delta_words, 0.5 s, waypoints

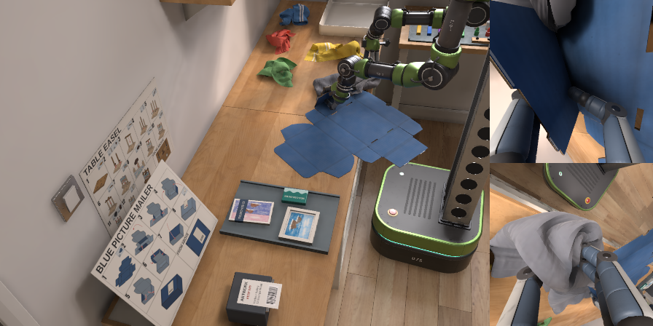R 443 1174 1747, -7 92 -39, 31 -35 -88, 0, tips 0 -11 146, 12 2 146, -12 1 147. L 232 1201 1587, -39 72 57, 14 66 -74, 0, tips 0 3 138, 12 -15 146, -12 -8 144. Base. Camera 1221, -7 70 72, 100 10 0

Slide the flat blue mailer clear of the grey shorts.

R left 6 up 4 near 2 ccw 4 tipright 1t500525486i500482490m500481490 L right 2 down 5 near 6 tipaway 0t500495498i500519493m500510496 B500500500
